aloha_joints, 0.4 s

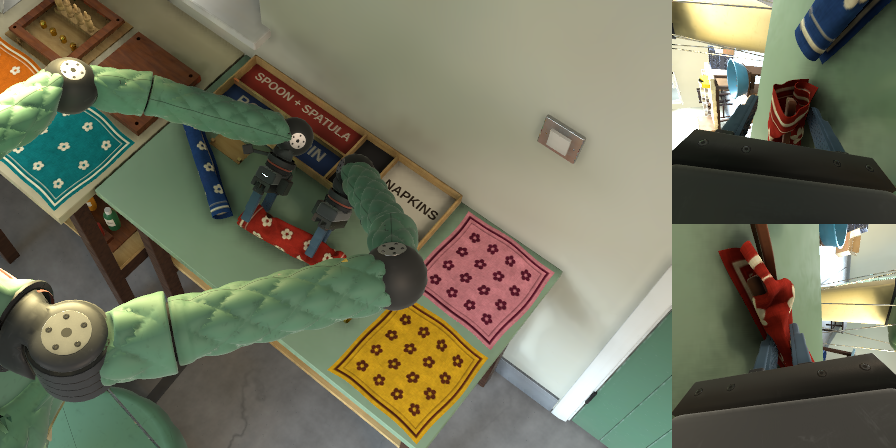R joints 84 51 -122 86 125 -94 -53, 615 -401 27, -80 15 -59, -58 11 81, 17. L joints 76 -6 -110 59 131 -99 -37, 629 -242 53, -80 13 -58, 57 -9 -82, 70. Torso joints 730. Base. Camera -160 -813 1809, 43 19 -88, 42 -91 0
[1.323, -0.107, -1.913, 1.036, 2.291, -1.727, -0.639, 0.63, 1.462, 0.887, -2.126, 1.510, 2.174, -1.644, -0.926, 0.16, 0.730, 0.000, 0.000, 0.000]

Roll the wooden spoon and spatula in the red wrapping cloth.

[1.327, -0.106, -1.906, 1.039, 2.294, -1.732, -0.633, 0.76, 1.470, 0.895, -2.122, 1.521, 2.174, -1.651, -0.919, 0.13, 0.730, 0.000, 0.000, 0.000]
